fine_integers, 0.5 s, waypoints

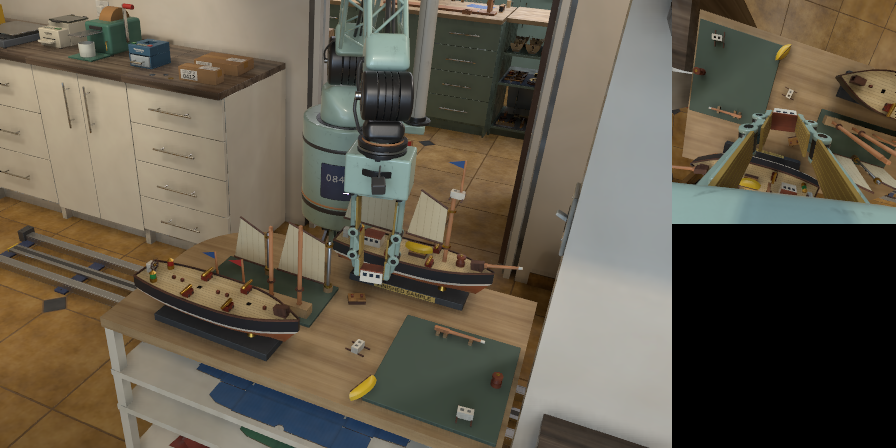R 806 162 986, 2 1 -100, -10 -99 -1, 45. Base. Camera 1814 217 1635, -87 -12 -49, -16 99 4
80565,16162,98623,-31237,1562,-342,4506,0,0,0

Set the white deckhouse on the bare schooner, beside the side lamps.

82576,-3494,99081,-31079,3426,1173,3592,1,-3,0
